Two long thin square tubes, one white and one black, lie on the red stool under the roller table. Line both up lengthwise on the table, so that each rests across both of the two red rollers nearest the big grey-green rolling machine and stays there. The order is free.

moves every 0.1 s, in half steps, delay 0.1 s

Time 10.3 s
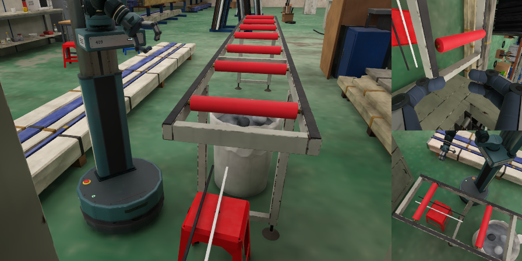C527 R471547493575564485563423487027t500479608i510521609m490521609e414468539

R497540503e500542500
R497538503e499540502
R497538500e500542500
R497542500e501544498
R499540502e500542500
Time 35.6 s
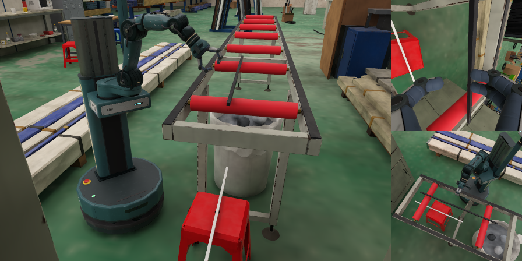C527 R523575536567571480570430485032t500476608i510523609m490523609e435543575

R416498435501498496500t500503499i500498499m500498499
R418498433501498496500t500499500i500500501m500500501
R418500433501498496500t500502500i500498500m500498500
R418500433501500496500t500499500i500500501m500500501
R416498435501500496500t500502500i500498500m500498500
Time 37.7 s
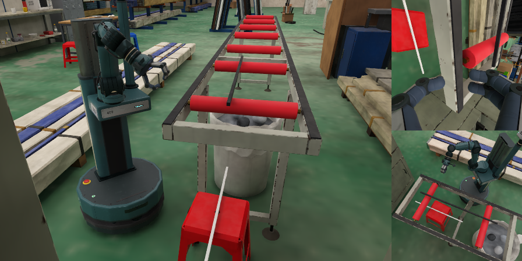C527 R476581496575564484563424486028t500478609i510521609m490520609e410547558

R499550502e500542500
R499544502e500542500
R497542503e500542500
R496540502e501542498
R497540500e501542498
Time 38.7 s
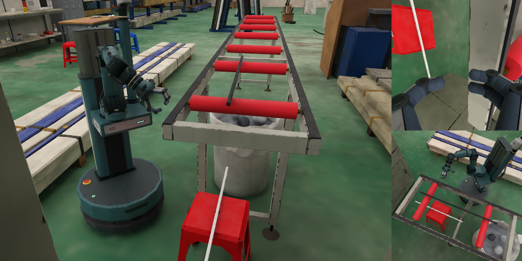C527 R476604496575564484563423486028t500478609i510521609m490520609e410570558

R497538500e501542498
R499540502e501542498
R499540502e501542498
R497540500e501542498
R497540500e501542498
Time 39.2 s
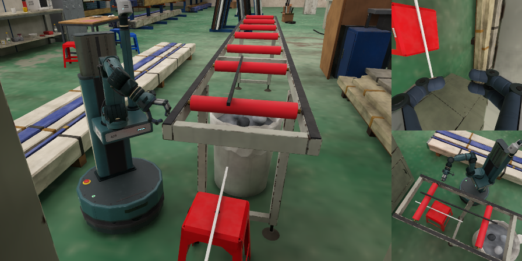C527 R476616496575564484563424486028t500478609i510521609m490520609e410581558

R499540502e500542500
R499540502e500542500
R497540500e501542498
R497542500e501542498
R499540502e500542497
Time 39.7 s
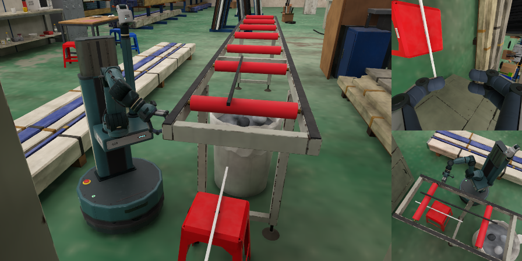C527 R476628496575564484563423486028t500478609i510521609m490520609e410595558

R499534502e500542497
R497524500e501540498
R497514500e501526498
hold
hold
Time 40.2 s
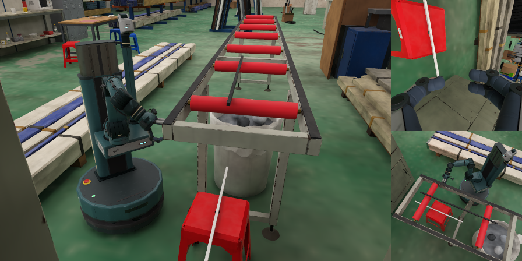C527 R476635496575564484563423486028t500478609i510521609m490520609e410602558

hold
hold
R502526504501500506500
R506554505504500511500
R511578506505500517500
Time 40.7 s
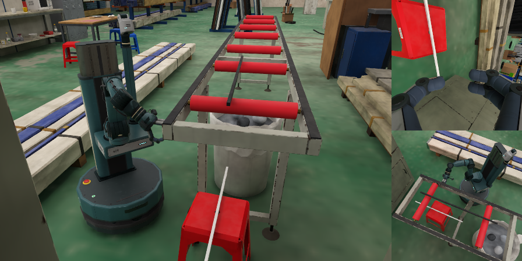C527 R476637497574566484564424486028t500478609i510521609m490520609e411602558

R511594506503500518500
R512602510504500521500
R512606510505502522500
R512606510505500522500
R514606509504500521500
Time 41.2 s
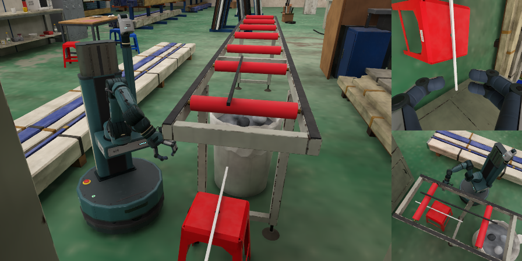C527 R479662499561578487576437483028t500478609i510521609m490520609e417604554

R515606510505500522500
R518606512505502525500
R526602516504502527500
R536596522504500527500
R550588527505500519500
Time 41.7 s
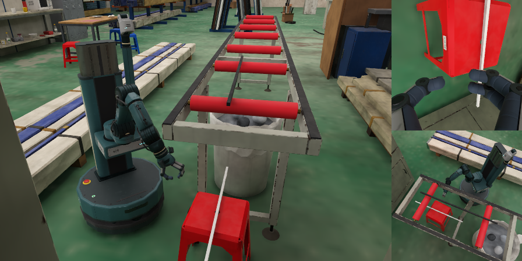C527 R485694502540591491589459480028t500478609i510521609m490520609e435612545

R560580533501500511500
R571566539499500504500
R582552545
R588538548
R591528550
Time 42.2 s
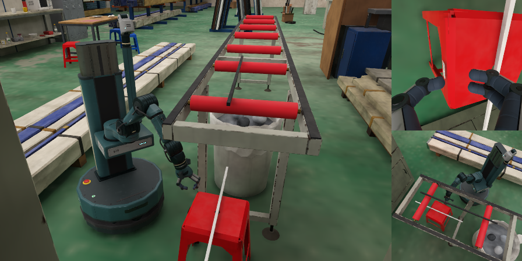C527 R504713512533594493592466479028t500478609i510521609m490520609e454622546

R592520551
R594518553
R592518549
R586520544
R569524530
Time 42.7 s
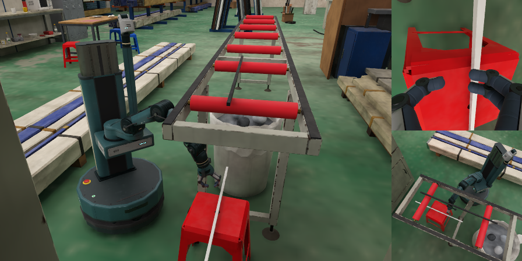C527 R527718524533594493592466479028t500478609i510521609m490520609e467632553

R548528513
R526518503
hold
hold
R497498500
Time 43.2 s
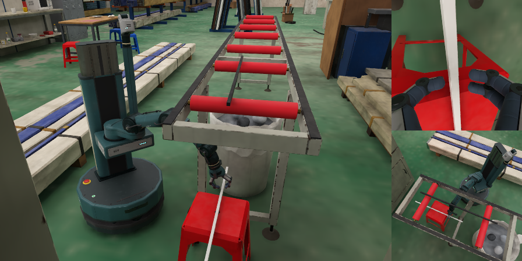C527 R538724528533594492592466479028t500478609i510521609m490520609e474642556

R497500500
R498506499
R498514499
R498518499
R498516499
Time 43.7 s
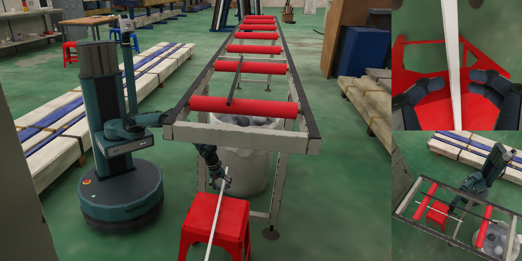C527 R538725528533594492592466479028t500478609i510521609m490520609e475643555

hold
R499502502
hold
Rt500505499i500495500m500495500
hold
Rt500505500i500495500m500495500
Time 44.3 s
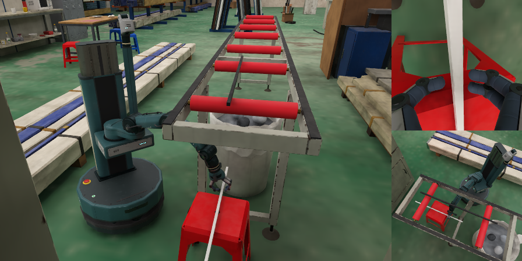C527 R538728528533594492592466479026t500479609i510520609m490519609e475645555

Rt500503500i500495500m500495500
Rt500502500i500495500m500495500
Rt500502500i500495500m500495500
Rt500503500i500495500m500495500
Rt500504500i500495500m500495500
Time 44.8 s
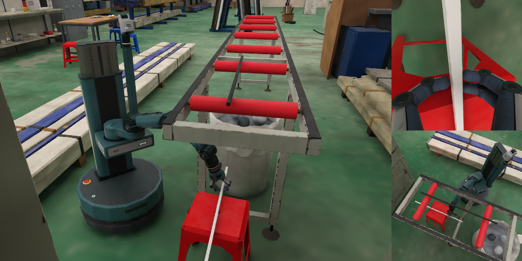C527 R538728528533594492592466479013t500484608i510513609m490512609e475645555

Rt500499500i500495500m500500499
Rt500502498i500498498m500498498
Rt500507495i500495496m500494496
Rt500513492i500492494m500490495
Ri500492495
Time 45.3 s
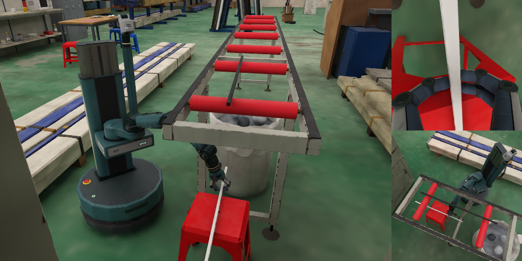C527 R538728528533594492592466479008t500486608i510509609m490509608e475645555

Rt500512493i500491496m500490496
hold
Rm500490495
Ri500491495
R489498501
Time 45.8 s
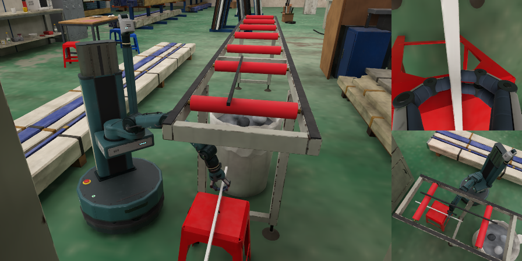C527 R538728528533594492592466480006t500487608i510508609m490508609e475645555

R475498505
R461498507
R451498509503500500500
R447498511
R446498513500500500500
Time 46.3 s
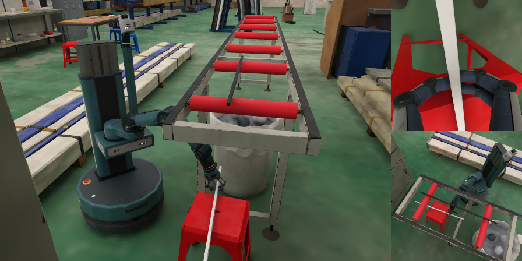C527 R531728529534594493592466479006t500487608i510508608m490508609e472638555

R449498513
R457498509
R469498506t500506497i500495498m500495498
Rt500500499i500499500m500499500
Rt500499500i500501500m500501500
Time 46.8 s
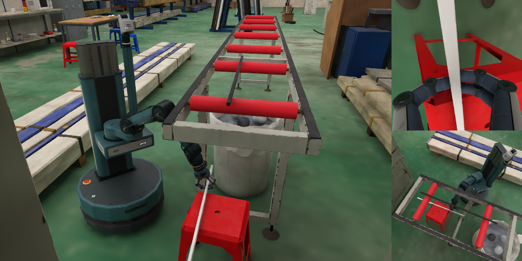C527 R520728532534594493592466480006t500487608i510508608m490509609e467631554

Rt500498500i500503500m500503500
R497500500500498500500t500497499i500504499m500504499
Rt500493500i500510500m500509500
R500498500500500500500t500492501i500510500m500510500
Rt500496500m500507500
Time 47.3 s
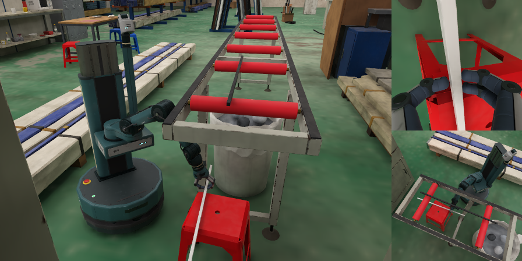C527 R519728532533594493592466480016t500482608i510513609m490514609e467631553

Rt500499500
R497498500
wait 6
R499498502
hold
hold
hold
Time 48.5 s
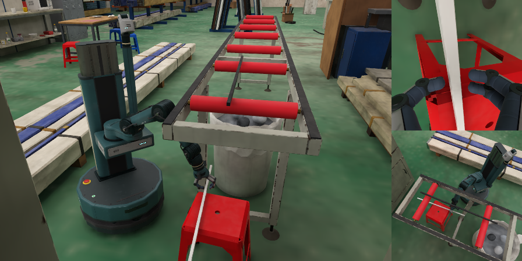C527 R519728532533594493592466480028t500478608i510521609m490521609e467631554

R493478502
R487458500
R481446482500500503500
R477450461499500507500
R478470436498498509500
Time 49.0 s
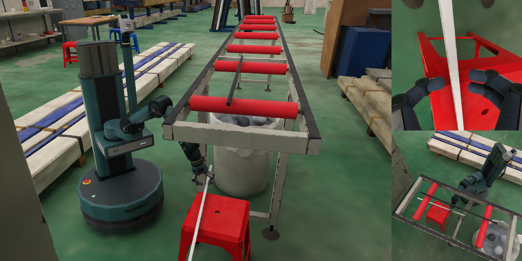C527 R516718529531595493593468480028t500478608i510521609m490521609e462625554

R480490417497498510500
R480502407497498513500
R480504410496498515500
R482504414496498515500
R488506423497498513500
